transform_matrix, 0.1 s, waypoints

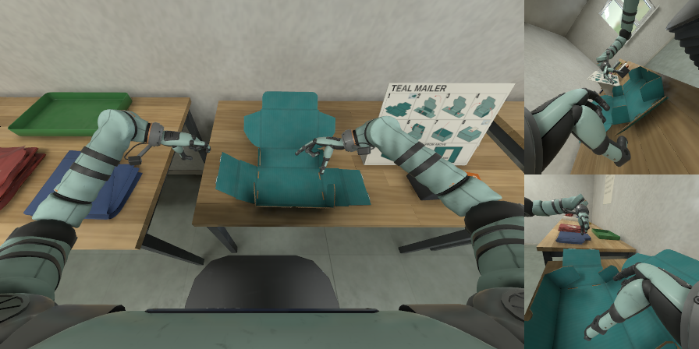R 458 -154 137, -38 47 -80, 67 73 12, 61, tips 12 -10 103, 13 89 104, 5 37 63. L 465 195 162, 4 -37 -93, -12 92 -38, 35, tips 13 -7 94, 13 -72 94, 5 -36 62. Base. Head 0 52. Camera 121 0 595, 53 0 -85, 0 -100 0
right matrix: -0.640 0.670 -0.377 0.458 0.489 0.733 0.472 -0.154 0.593 0.117 -0.797 0.137; gripper: 0.061; thumb: 0.012 -0.010 0.103; index: 0.013 0.089 0.104; middle: 0.005 0.037 0.063
left matrix: -0.992 -0.116 0.045 0.465 -0.125 0.919 -0.373 0.195 0.002 -0.376 -0.927 0.162; gripper: 0.035; thumb: 0.013 -0.007 0.094; index: 0.013 -0.072 0.094; middle: 0.005 -0.036 0.062
base: 0.000 0.000 0.000
head: -0.001 0.902

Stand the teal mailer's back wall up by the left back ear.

right matrix: -0.730 0.584 -0.355 0.461 0.474 0.807 0.351 -0.159 0.491 0.088 -0.866 0.130; gripper: 0.059; thumb: 0.012 -0.011 0.103
left matrix: -0.992 -0.117 0.045 0.465 -0.125 0.923 -0.364 0.194 0.001 -0.367 -0.930 0.161; middle: 0.005 -0.037 0.062
head: -0.008 0.897
